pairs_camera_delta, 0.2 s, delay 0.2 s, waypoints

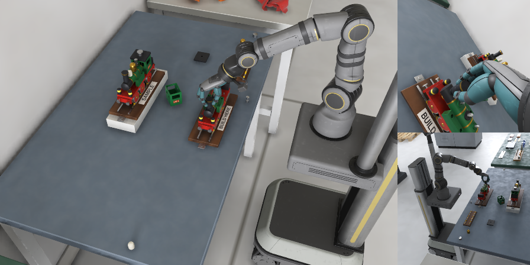R 35 -100 1339, -2 67 74, -100 -2 0, 12, tips 12 26 104, 20 49 105, 5 51 105. Base. Camera 1061, -1 -68 -74

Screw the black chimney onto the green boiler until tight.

position x=+0 y=+0 z=+0 rotation rx=+0.3 ry=+15.8 rz=+18.0 grip=-12 thumb thumb_x=+2 thumb_y=+11 thumb_z=-3 index index_x=-1 index_y=-5 index_z=-2 middle middle_x=+0 middle_y=-6 middle_z=-2 | base forward=+0 left=+0 turn_left=+0.0
